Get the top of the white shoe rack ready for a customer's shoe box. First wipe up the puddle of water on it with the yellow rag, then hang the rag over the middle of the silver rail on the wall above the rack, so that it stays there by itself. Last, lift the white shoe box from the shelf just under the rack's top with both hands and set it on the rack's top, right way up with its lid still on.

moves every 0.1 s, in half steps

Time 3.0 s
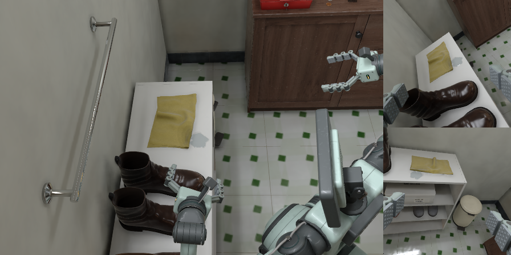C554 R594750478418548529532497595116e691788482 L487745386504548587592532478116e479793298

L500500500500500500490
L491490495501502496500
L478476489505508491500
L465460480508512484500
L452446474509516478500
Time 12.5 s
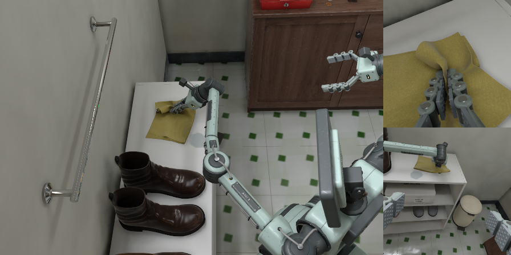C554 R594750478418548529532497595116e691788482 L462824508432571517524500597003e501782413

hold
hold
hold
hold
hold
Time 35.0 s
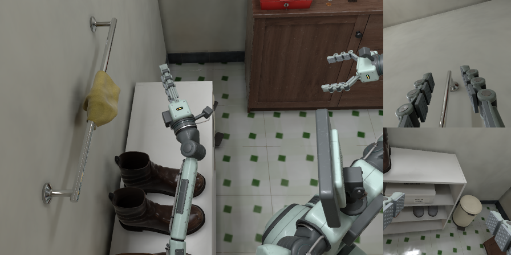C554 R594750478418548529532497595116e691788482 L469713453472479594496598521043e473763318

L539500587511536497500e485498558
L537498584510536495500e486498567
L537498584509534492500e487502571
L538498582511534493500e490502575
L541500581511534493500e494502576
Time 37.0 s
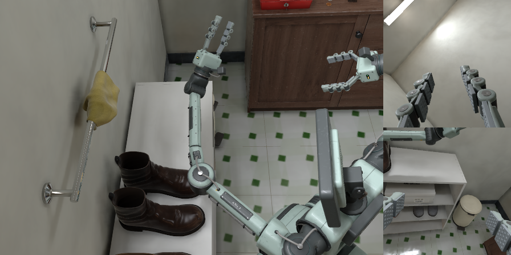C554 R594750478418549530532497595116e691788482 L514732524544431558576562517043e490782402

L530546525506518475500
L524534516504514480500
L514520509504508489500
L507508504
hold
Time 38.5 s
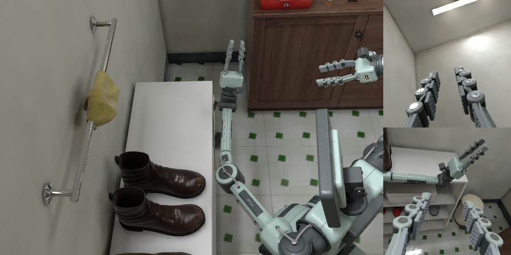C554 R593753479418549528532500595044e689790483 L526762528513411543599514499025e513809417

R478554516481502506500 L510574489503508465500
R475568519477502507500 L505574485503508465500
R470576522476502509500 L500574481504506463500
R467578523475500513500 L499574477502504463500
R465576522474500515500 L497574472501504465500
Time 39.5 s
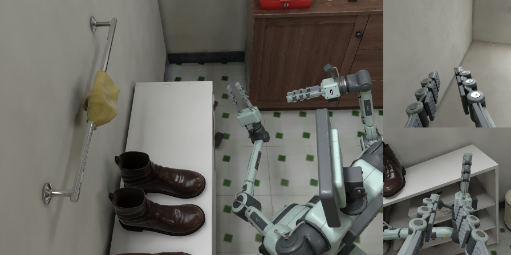C554 R573792490406534506523550583026e659849472 L522804511455421542584447491025e527842405

R453570520475498511500 L475570441501500465500
R453570520475496511500 L475570435501500465500
R451568522475496511500 L473568428501498465500
R447566520474496508500 L473564424501498465500
R445564520473496504500e466524470 L472562419501500465500
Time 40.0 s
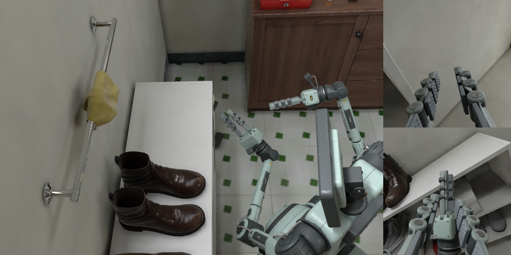C554 R559812496403525495514571569026e651862456 L515823491431442542561421491025e529858387

R445562520474498502500e463518479 L473560415502500467500
R444562522472498501500 L476556412502498469500
R444562522471496499500 L478550408500498468500e488528420
R443560519472496497500 L479546405501500466500e480518422
R441560520472498495500 L481544405502500467500e499520413
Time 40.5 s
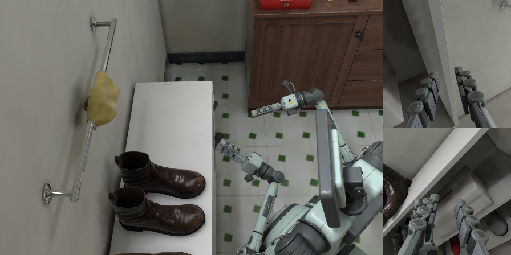C554 R543829502404522485512587548026e641865453 L509837466416467543533406491025e528867364

R441558520472498495500 L483542404500498468500
R441558520471498492500 L486542403498498468500
R441558520472500491500 L490542402498498468500
R440558522472500491500e453494514 L490540402499498466500
R440558522472500491500e451490515 L495542406497496465500
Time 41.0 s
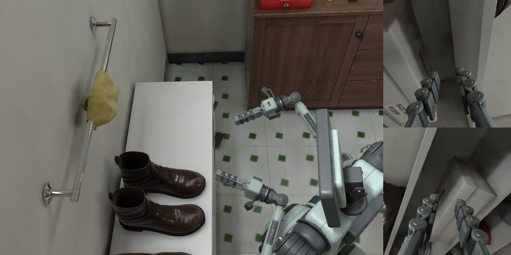C554 R526846507406523476518596522026e629864455 L506849439410496544501400493025e531870337

R441558520473500491500e452486518 L500544411494496466500
R442556521474500489500e453484520 L505546415492496466500
R445552520476500490500e453482522 L507546422490494465500
R456542517481500494500 L506538439492494472500
R468530513487500496500 L504526455494496481500
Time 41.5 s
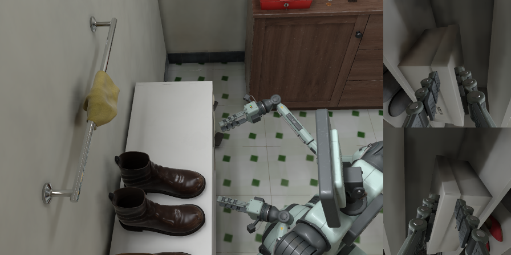C554 R512861511408523469524597501026e616860460 L507860418412526540472404500025e535867317

R484514510 L502514475
R496502505499502497500
R501500503 L499500502500498500500
hold
hold
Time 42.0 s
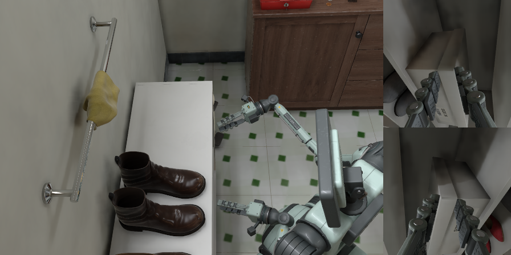C554 R511862512408524469526597499026e615859461 L507862417412529539469405501025e535867315

hold
R499498502
hold
hold
R502500501
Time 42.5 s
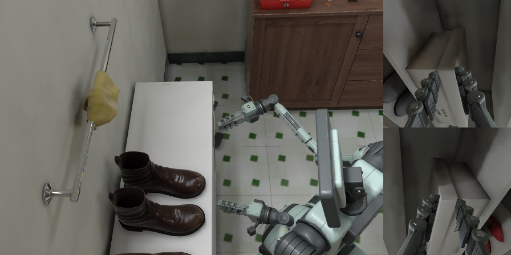C554 R511862512408524469526597499026e615859461 L507862417412529539469405501025e535867315

hold
hold
R500504500 L500504500
R500518500e498516499 L500518500e494516500
R500536500e498534499 L501534498e494532500
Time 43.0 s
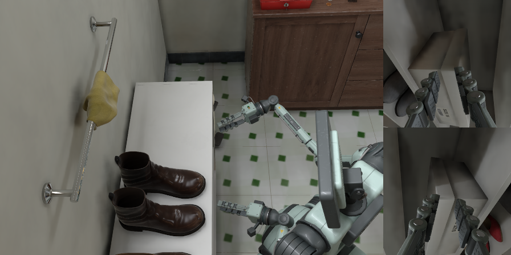C554 R511865512408524469526597499026e615860461 L507865417412529539469405501025e535868315

R498546499e500542500 L500546500e498542499
R500546500e500540500 L500546500e501540498
R500542500e500540500 L500544500e501538498
R500532500e499538502 L500532500e499540502
R500514500e499526502 L500514500e499528504
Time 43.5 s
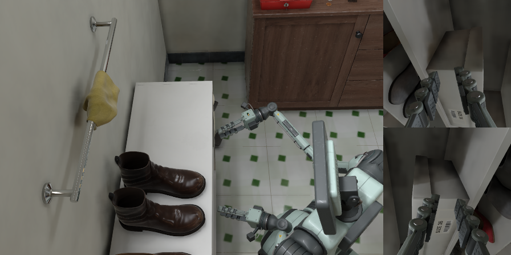C554 R511876512408524469526597499026e615871461 L507875417412529539469405501025e535879315

hold
hold
hold
hold
R479506499 L480506502
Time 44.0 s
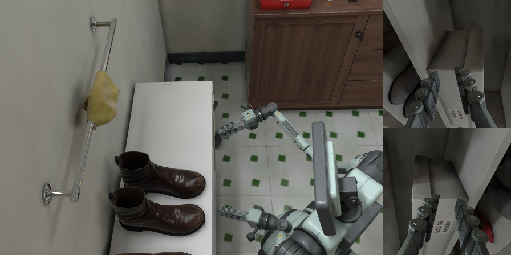C554 R511875512408524469526597499026e615872461 L507875417412529539469405501025e534880315

R454512498 L456512505
R429518498 L430518508
R414522499500500500500 L417522510
R411522494 L414522512501502498500
R420518493 L420518512
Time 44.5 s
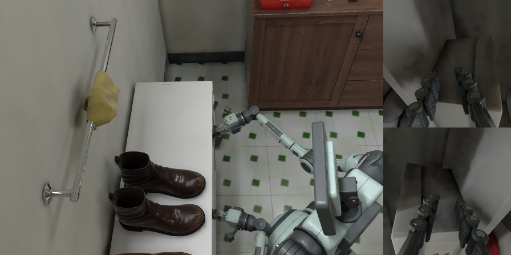C554 R490881511408524468525597499026e601866464 L486881419413529539469405501025e524876313

R429514493 L430514513
R435512491 L439512513e466488506
R450510492 L452508511e472490508
R464508494 L465506510e482492504
R482504498 L482504504
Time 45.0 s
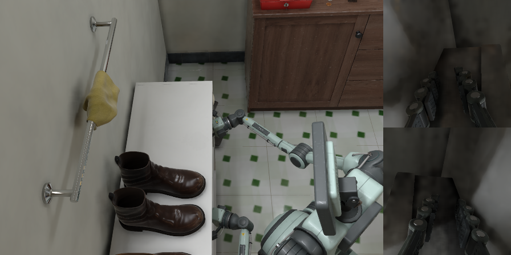C554 R476883509408524468525597499026e589857466 L473883422413529539469405501025e516873314

L496502501
hold
hold
L500502500
R501500496 L500502506
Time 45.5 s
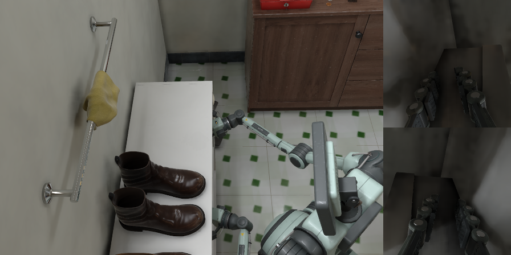C554 R476883509408524469526597499026e589857466 L473883422413529539469405501025e516873314

R501500490 L501500511
R498500487 L500498513
R497500482 L501498515
R496500480 L503500516
R497502478 L503498516
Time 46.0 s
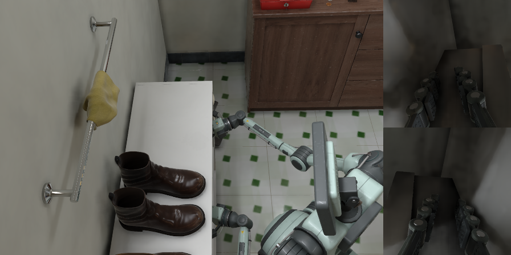C554 R476883509407525471526597499026e591859464 L472883424412529537469405501025e517874316

R496500475 L503496516
R496496475 L503492516
R494492475 L503488518
R494490475 L503484518
R494490475 L504484518
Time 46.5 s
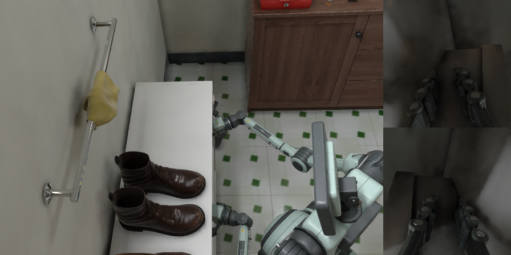C554 R476881509407525472526597499026e591860464 L472882424412530537469405501025e516875318

R494492473 L504486518
R492496472 L505490516
R492500472
L503496516
hold
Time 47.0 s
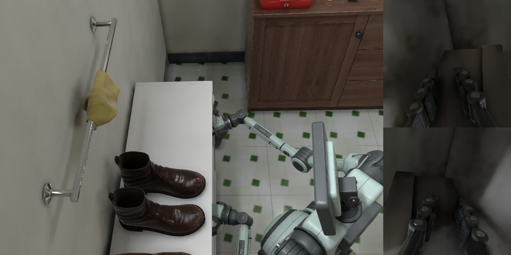C554 R477880509407525472526597499026e592861464 L472880424412530536469405501025e516875318

L505496516
Le479492506
Le462482506
L503496518e458478507
R502492475 L510488520e482492509
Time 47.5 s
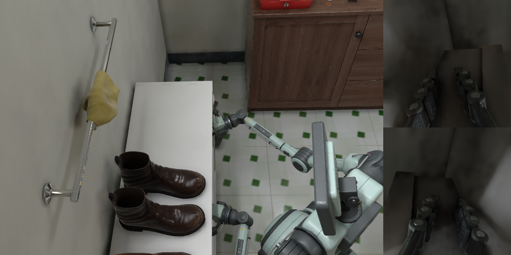C554 R477879509407525473526597499026e592861464 L473880424412529536469405501025e511872319

R513482479 L522476522e504506514
R530466485 L539460528
R549456493496494499500 L553448537502508501500
R561452501 L565444545502510501500
R568454506497494501500 L570446549
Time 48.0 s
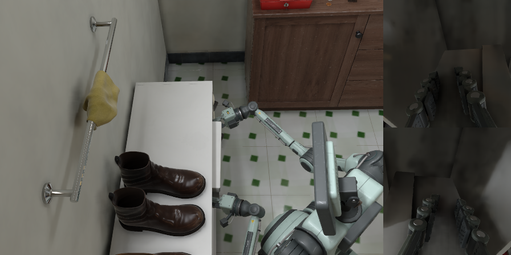C554 R490868514407525474527596499027e601865465 L485869429412530537469405502025e515876327

R572460511497494501500e540512507 L571454553504512499500
R575468514497496501500 L572462557504514499500
R576478519497498501500 L570472561502514501500
R577488521497498501500 L569482565502514501500e521510564
R577496521496500501500 L564490568504516499500
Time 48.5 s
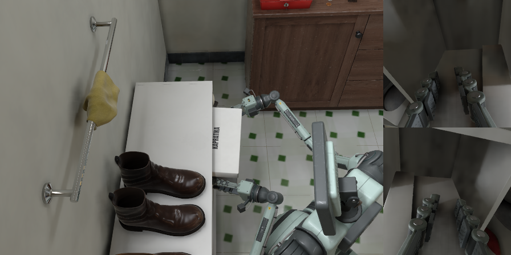C554 R514861525405525480526596497027e615868468 L503862441414529543469405504025e523881345

R577500523497502501500 L561494569503518499500
R578504524497502501500e542508501 L561496569503520499500
R578504524497502501500e539506498 L561500571503520499500
R577502523497502501500e540504501 L559498570503520499500
R577500523497504501500e542502501 L561494571504520499500
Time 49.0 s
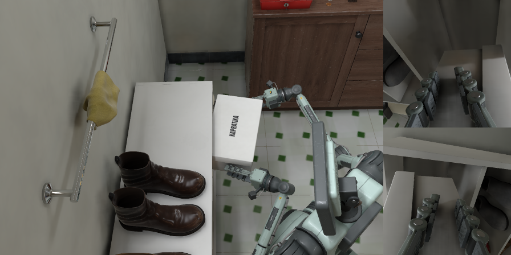C554 R538861538404525490526597494027e629869469 L518862456420529552470405507025e529883357

R575492521497504501500e542500501 L564486568504520499500
R574482518497504501500e541496503 L565476566503520499500
R570468513497502501500e538494506 L561460558503520499500
R564450504497500501500e535490509 L560444549503518499500
R550434495498498499500e528486516 L552426540503516499500e494472574
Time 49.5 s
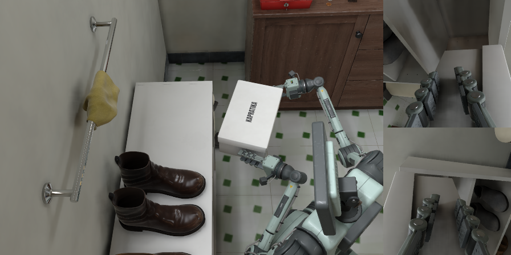C554 R560851547403525500525597492026e641868471 L532852467425530559470405510025e536881371

R533420490497496501500e520480521 L542414531503514499500e472458585
R512412483497494501500e508476526 L526406523e482458578
R494408479e496472532 L511402516
R470410475e482470536 L492404512e523480545
R449416475e469468536 L473410510e536490531
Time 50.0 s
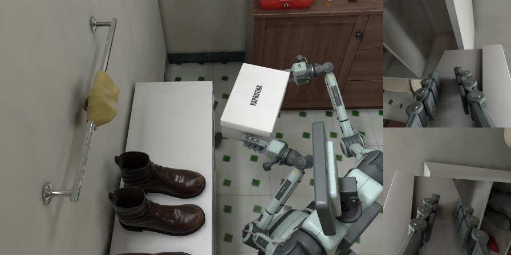C554 R562827547403525502525596491026e643861478 L532827468427530561470405511025e535872389

R430424475e457466534 L454422510e513486525
R417436477e448468531 L441434512
R407448475499488502500e438470528 L433444511504504501500
R401458476 L429454510
R394466476497488501500 L427462510504504501500
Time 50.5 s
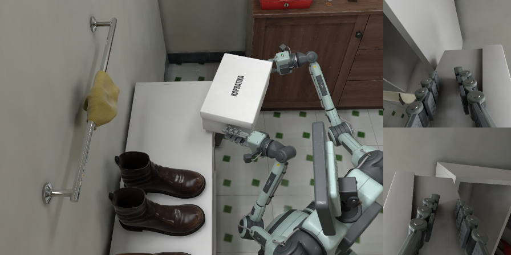C554 R541812547403525500525596491026e631851487 L513812467426530560470405510025e532867395

R392472475497486501500 L428470508504502501500
R391480474499486502500 L430478506504500501500
R389486472499484502500 L434484503504498501500
R390494470499482502500e420466501 L439492499502496501500
R391502468499480502500 L446500497502494501500
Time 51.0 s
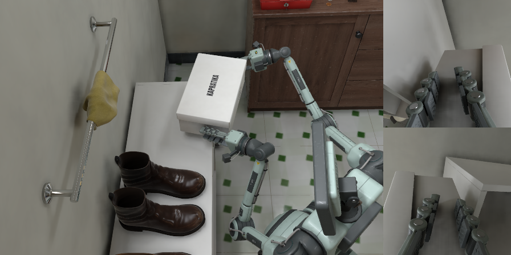C554 R514808545403525491525597493026e613841491 L492808464421530554470405508025e523864394

R392508462499478502500 L454508491504492501500
R396514457498476499500 L462514487504490499500
R403518451498476499500 L465516484503490499500
R410518447499478502500 L466518482502492501500
R415518444499482502500 L466518482502494501500
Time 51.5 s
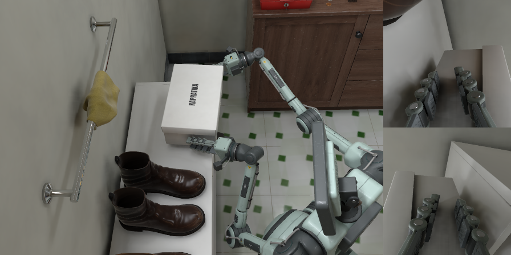C554 R490812539406524478526597497026e596830490 L480812455414530542469405503025e519866388

R421516444500484500500 L464516482502498501500
R430514445498486499500 L463514484502500501500
R437514448498488499500 L464514488
R454522455 L476520496504504501500
R470526463 L488526504
